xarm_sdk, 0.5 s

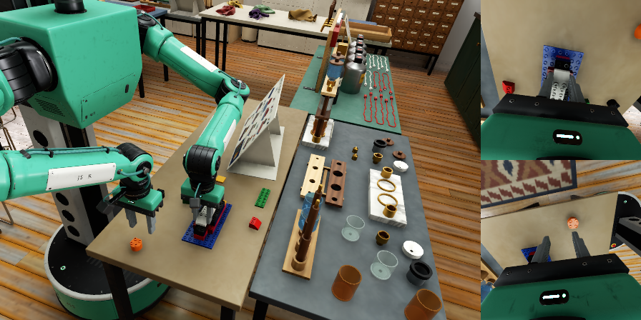R 417 -250 833, 0 0 -100, -100 -7 0, 45. L 525 -119 790, 0 0 -100, -99 -10 0, 30. Base. Camera 824 -685 1475, -27 76 -59, 92 38 8
right.set_servo_cartesian([417.0, -250.4, 833.2, -179.9, 0.0, -86.2])
right.set_gripper_position(351)
left.set_servo_cartesian([525.2, -119.1, 790.2, -179.8, -0.1, -84.3])
left.set_gripper_position(235)
base.move(0.0, 0.0, 0.0)

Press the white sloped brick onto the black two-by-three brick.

right.set_servo_cartesian([416.9, -250.2, 833.2, -179.9, -0.1, -86.2])
left.set_servo_cartesian([524.9, -118.7, 784.4, -179.7, -0.2, -84.3])
left.set_gripper_position(1)
base.move(0.0, -0.1, 0.0)
